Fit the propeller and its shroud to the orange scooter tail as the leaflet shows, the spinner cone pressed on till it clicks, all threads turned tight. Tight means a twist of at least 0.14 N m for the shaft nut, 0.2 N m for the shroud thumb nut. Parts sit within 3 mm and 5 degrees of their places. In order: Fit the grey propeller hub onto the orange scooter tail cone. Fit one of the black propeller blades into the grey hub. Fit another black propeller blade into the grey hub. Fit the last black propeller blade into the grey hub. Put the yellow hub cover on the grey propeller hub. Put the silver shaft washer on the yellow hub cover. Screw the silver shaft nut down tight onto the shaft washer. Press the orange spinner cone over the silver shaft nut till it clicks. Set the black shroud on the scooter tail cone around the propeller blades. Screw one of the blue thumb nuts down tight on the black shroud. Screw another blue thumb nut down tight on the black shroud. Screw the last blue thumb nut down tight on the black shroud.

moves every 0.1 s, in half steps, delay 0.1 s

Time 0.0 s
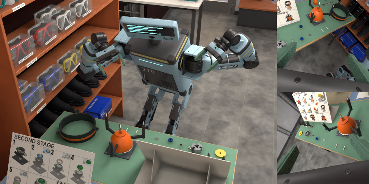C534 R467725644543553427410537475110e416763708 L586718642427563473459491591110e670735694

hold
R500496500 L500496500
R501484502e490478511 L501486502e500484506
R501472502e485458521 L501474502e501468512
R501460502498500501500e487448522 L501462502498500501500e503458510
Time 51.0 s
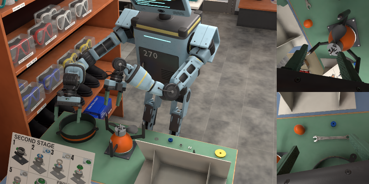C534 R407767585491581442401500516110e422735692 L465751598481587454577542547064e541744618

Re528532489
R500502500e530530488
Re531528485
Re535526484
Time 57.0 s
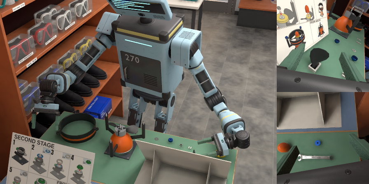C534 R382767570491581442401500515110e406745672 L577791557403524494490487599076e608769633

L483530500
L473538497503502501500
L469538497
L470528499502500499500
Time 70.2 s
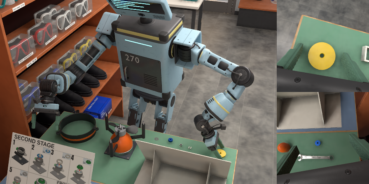C534 R382767570491581442401500515110e406746672 L612811570556581482469500405084e629709598

L500500500500500500460
L500500500500500500460
L500500500500500500490
L500500500500500500490
L500500500500500500490
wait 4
L498482501
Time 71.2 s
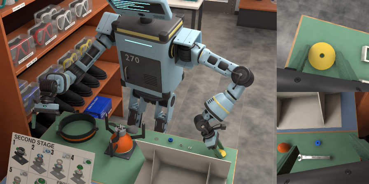C534 R382767570491581442401500515110e406746672 L612811570556581482469500405056e629709598

L493464498500502500500
L472450494505512502500
L446442489511522506500
L423440485514530509500
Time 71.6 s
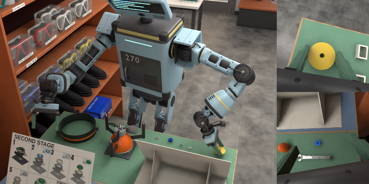C534 R382767570491581442401500515110e406746672 L609804569554582481465502406056e631707601

L411444487517538511500
L404448490518544512500
L400450491518546512500
L397454495516550513500
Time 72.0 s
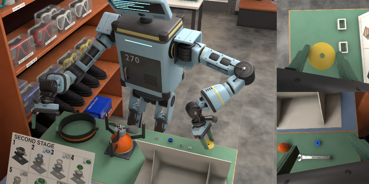C534 R382767570491581442401500515110e406746672 L590792566541588478440508420056e631705600

L395456500516552513500
L394460502513556512500
L392462503509558513500
L391464508508560514500
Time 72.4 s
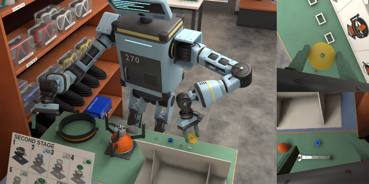C534 R382767570491581442401500515110e406746672 L567782566524594476413509451056e625703593

L392466509506562515500e463486469
L391468512502562516500e458484469
L391470516499564515500
L390474521497566514500
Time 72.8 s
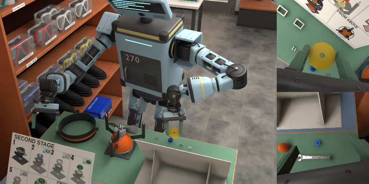C534 R382767570491581442401500515110e406745672 L542774567501597474400500496056e616701586

L388474522491566516500
L390478525487566516500
L389480530484566515500
L391482535480564516500e441496474
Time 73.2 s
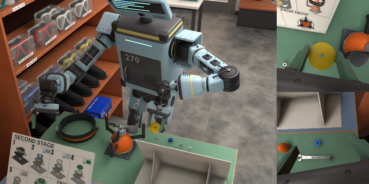C534 R382767570491581442401500515110e406745672 L517769572477594474412491546056e605700579

L395484538477562518500e439496476
L405490543476558516500
L420494544477550513500
L443498535483534511500
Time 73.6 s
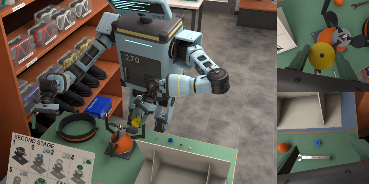C534 R382767570491581442401500515110e406746672 L494765581455586476444494583056e591700573

L464500523488522507500
L483500511
L495500504498502501500
hold
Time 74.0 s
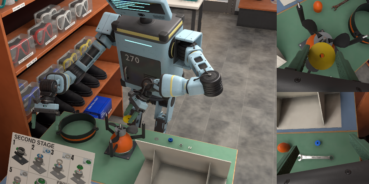C534 R382767570491581442401500515110e406746672 L485765586446581477461500592056e584701572

hold
L486502492
L470504488501500502500
L458506486
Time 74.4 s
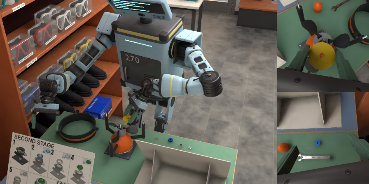C534 R382767570491581442401500515110e406746672 L484765586446581477461500592056e583701571

L457506484498502501500
L467506487
L480508493
L492510497
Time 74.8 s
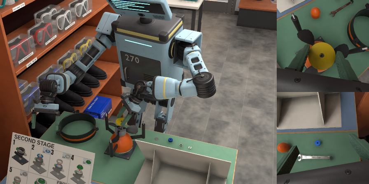C534 R382767570491581442401500515110e406746672 L475767583445581477462501592056e576702570

L497512499
L499512498
L500514500
L500520500
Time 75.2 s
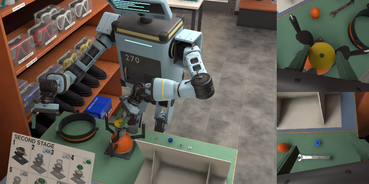C534 R382767570491581442401500515110e406746672 L474769582445581477462501592056e574704570

L500528500
L500530500
L500526500
L500514500
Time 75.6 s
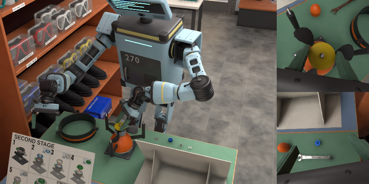C534 R382767570491581442401500515110e406746672 L474775582445581477462501592056e574707570

hold
hold
L500502500500500500518
hold
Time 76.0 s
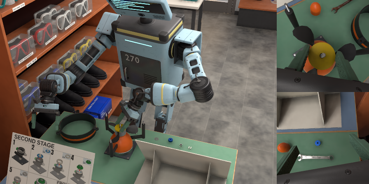C534 R382767570491581442401500515110e406746672 L474777582445581477462501592056e574708571

hold
hold
L500490500
L503472501
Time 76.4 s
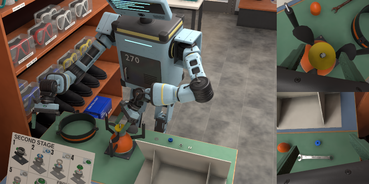C534 R382767570491581442401500515110e406746672 L474777582445581477462501592074e574709571

L508454499
L514444497500502500500
L535450495501510497472
L568470489502524495500
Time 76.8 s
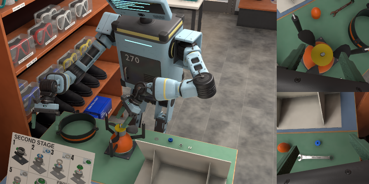C534 R382767570491581442401500515110e406746672 L477766582445580478463501593074e577703570

L596492493502532493500
L605510511500534494500
L601530528500534496500
L593548535502530495500e584506540
